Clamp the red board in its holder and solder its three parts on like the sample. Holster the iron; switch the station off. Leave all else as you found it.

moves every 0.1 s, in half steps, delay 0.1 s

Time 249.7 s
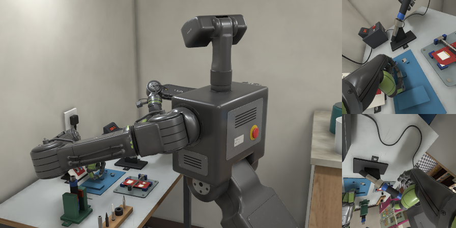C517 R475630602463532413559581504065t515507624i521587626m504587625r488587622l472590609e553604636 L430659570514599499469504405008t517470607i518437608m506456568r490460561l479461555e420599474

L502484499i500504499m500500499
Lr500499500l500499500
Li501504498m500500501
Lm500500502r500500501l500500501
hold
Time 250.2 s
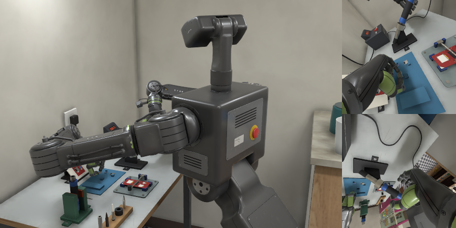C517 R475630602463532413559581504065t515507624i521587626m504587625r488587622l472590609e553604636 L430656570514599499469504405008t518470607i518438609m506456566r490459559l478460554e420597473

hold
L516484492
L535472484501502502500
L567478474501504502500e500482477
L593492464500508500500e501486474
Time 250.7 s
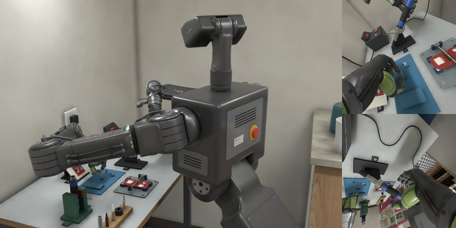C517 R475630602463532413559580504065t515507624i521587626m504587625r488587622l472590609e553604636 L433653569513599500469504405008t518470607i518438609m506456568r490459560l478460554e420596471

L603498460498510501500
L595502463498508501500
L567514474
L535526484499502498500
L513520495
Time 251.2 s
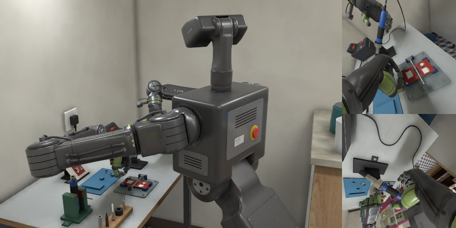C517 R475630602463531413559581504065t515507624i521587626m504587625r488587622l472590609e553605636 L457653560512599498463503407008t518470607i518438609m506456568r490459560l478460554e421595466

L504506499500502500500
hold
hold
L502498499
hold
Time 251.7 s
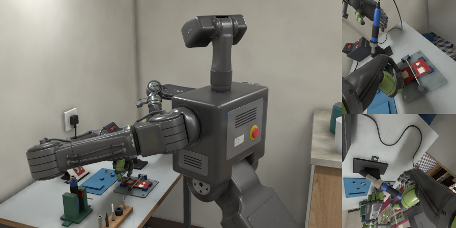C517 R475630602463532413559581504065t515507624i521587626m504587625r488587622l472590609e553604636 L458656559513599498462503408008t518470607i518438609m506456568r490459560l478460554e421596466

hold
hold
hold
L510502494
L517508489
L513510491
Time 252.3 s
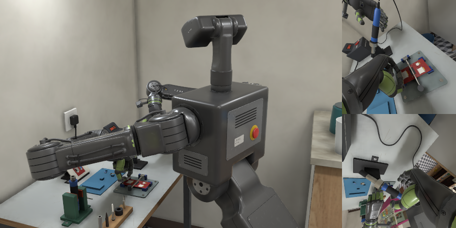C517 R475630602463532413559581504065t515507624i521587626m504587625r488587622l472590609e553604636 L459656559513599498461503408008t518470607i518438609m506456568r490459560l478460554e421596466

L507510495
L504506500
L504502500
L504502500
L506500500
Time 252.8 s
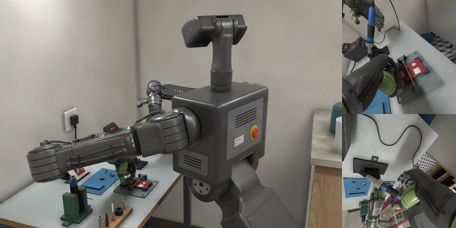C517 R475630602463532413559581504065t515507624i521587626m504587625r488587622l472590609e553605636 L461659558513599498461503408009t518471607i518438608m506456568r490459560l478460554e421598466

L506500500
hold
hold
Li500503499
Lt500499500i500501500
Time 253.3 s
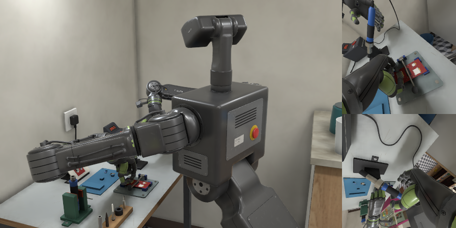C517 R475630602463532413559580504065t515507624i521587626m504587625r488587622l472590609e553605636 L461659558513599498462503408009t517471607i518438608m506456568r490459560l478460554e421598466

Lt500501500i500499500
Lt500504501i500497500
Lt500506500i500495500
hold
hold
hold
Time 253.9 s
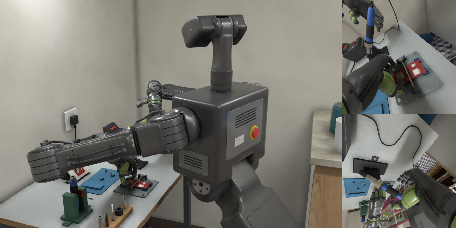C517 R475630602463532413559581504065t515507624i521587626m504587625r488587622l472590609e553605636 L462659558513599498462503408016t517476607i518434608m506456568r490459560l478460554e421598466

Lt499501500i499499500
hold
hold
Lt500501500
hold
L502496499
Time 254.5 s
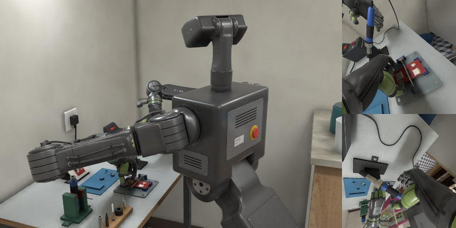C517 R475630602463532413559581504065t515507624i521587626m504587625r488587622l472590609e553605636 L462659558513599498461503408017t517477607i517433608m506456568r490459560l478460554e421598466

L502478499i501500500
L499460503500504500500t500498500i500499500m500500501r500500501l500500501
L495462508500518500500m500500504r500500502l500500502
L489474517500532500500t500498500m500500505
L483486524498546501500r500500502l500500502
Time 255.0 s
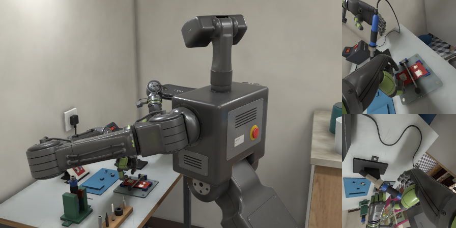C517 R475630602463532413559581504065t515507624i521587626m504587625r488587622l472590609e553604636 L461653559512599497456503410017t517476607i517432608m506456570r490459561l478460555e420596467

L481494529498556501500m500500502r500500502
L480496531500560500500l500500502e499504575
L479498529500558500500m500500501r500500502
L477496530501558502500
L477496530499560503500r500501502l501501501
